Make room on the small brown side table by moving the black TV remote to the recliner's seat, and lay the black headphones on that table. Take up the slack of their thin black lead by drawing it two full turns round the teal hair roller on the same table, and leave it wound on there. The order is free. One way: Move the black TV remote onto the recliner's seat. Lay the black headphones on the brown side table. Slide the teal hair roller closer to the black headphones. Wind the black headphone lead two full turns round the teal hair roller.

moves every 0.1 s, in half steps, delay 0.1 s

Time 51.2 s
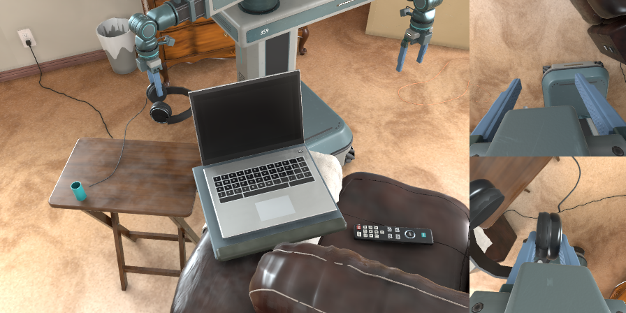C548 R422744545500600500445500583030e442682559 L636744570500600500412500452080e624682591

R497498427498504500500
R489498429498506500500
R485496430498506500500
R483496428500504500500
R485496430500504500500
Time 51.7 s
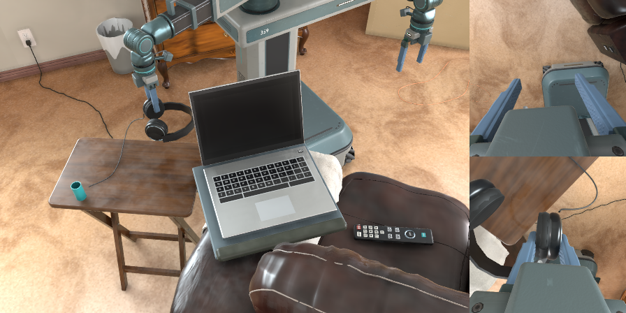C548 R420744525500600500449500586030e437682541 L636744570500600500412500452080e624682591

R486496436498504500500
R487496445498504500500
R492496459498504500500
R494496473
hold
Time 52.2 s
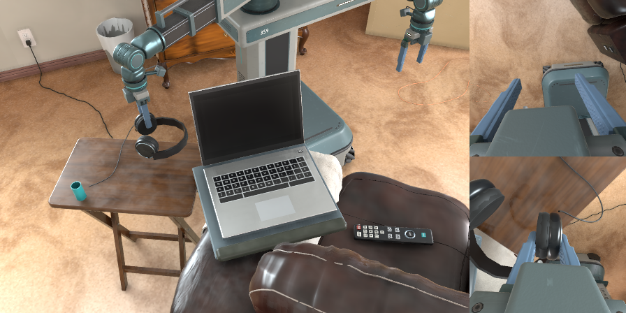C548 R416745510500600500452500588030e433682529 L636744570500600500412500452080e624682591

R500496498
hold
hold
hold
R497496494500504500500
R494496481500508500500
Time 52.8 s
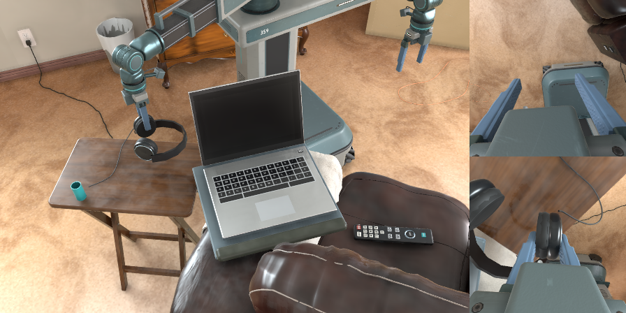C548 R416744509500600500453500588030e433682528 L636744570500600500412500452080e624682591

R491496467500512500500
R488496459498516500500
R486496458498516500500
R487496465498514500500
R493496473500510500500
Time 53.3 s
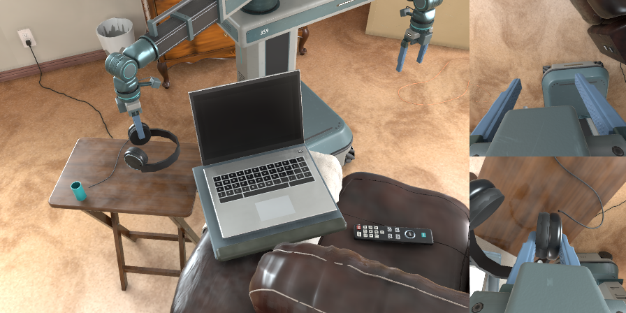C548 R412745498500600500465500594030e429682518 L636744570500600500412500452080e624682591

R496496484500506500500
R499496492498504500500
hold
hold
hold
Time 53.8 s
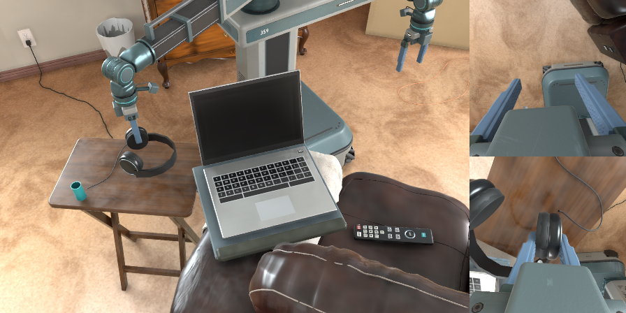C548 R412745496500600500468501595030e428682516 L636744570500600500412500452080e624682591

R500500502 L502502502
R500512502e500516500 L502514502e500516500
R500528502e500532498 L500530502e500532500
R502542502e500542498 L500544500e500542500
R502552502e500544498 L500554500e500544500
R502554502e500544498 L502556502e500544500
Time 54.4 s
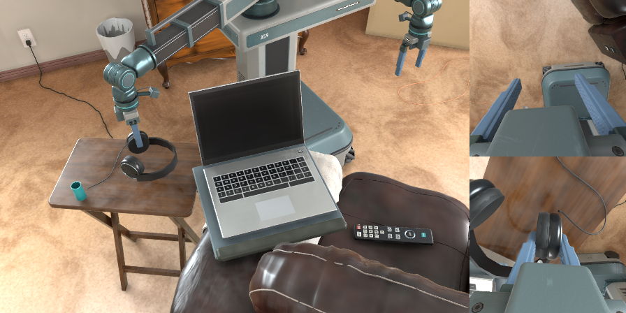C548 R412752496500600500468500595030e428690516 L636752570500600500412500452080e624690591

R500552500e498544498 L502554502e500544500
R500552500e498544498 L500554502e500544500
R500552502e500544498 L500556502e500544500
R502548502e500544500 L500550502e500544500
R502536502e500540500 L502540500e500540500
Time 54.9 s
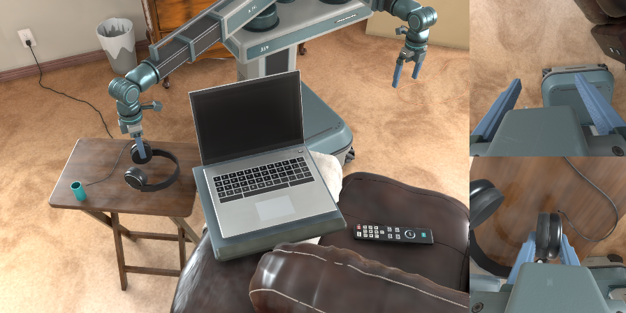C548 R412764496500600500468500595030e428703516 L636764570500600500412500452080e624703591

R500518500e500522498 Le500522500
hold
hold
L500498502
R502496502
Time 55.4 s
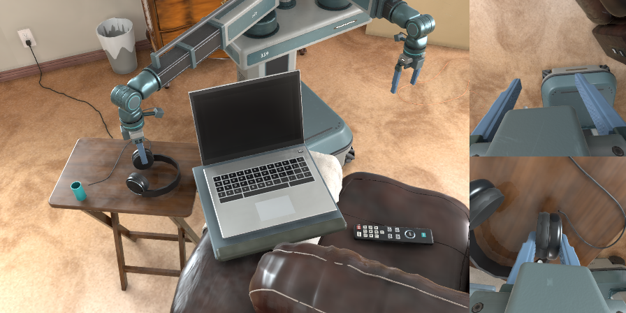C548 R412768496500600500468500595030e428705516 L636768570500600500412500452080e624705591

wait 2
R500498502 L502502502
R500500502 L502504502
R500502500 L500504502
R502504500 L500506502
R502506502 L500508500
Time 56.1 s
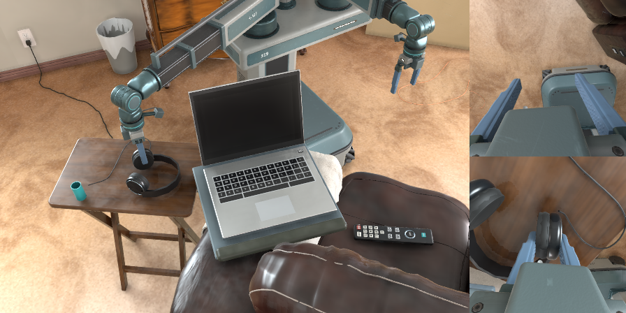C548 R412769496500600500468500595030e428706516 L636769570500600500412500452080e624706591

R502504502 L502508500
R500506502 L502508502
R500506500 L500508502
R500506500 L500508502
R500496502e500498502 L500496500e500498500
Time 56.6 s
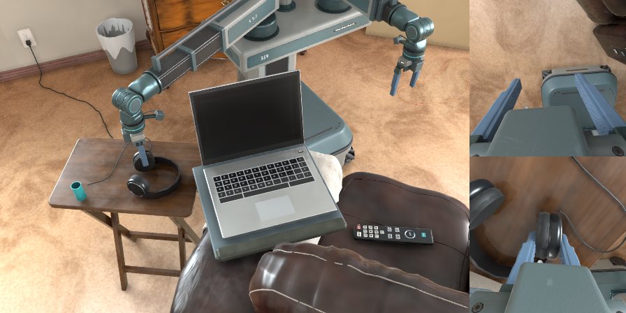C548 R412771496500600500468500595030e428709515 L636771570500600500412500452080e624709591

hold
L500496500
hold
hold
R502498500500500500521
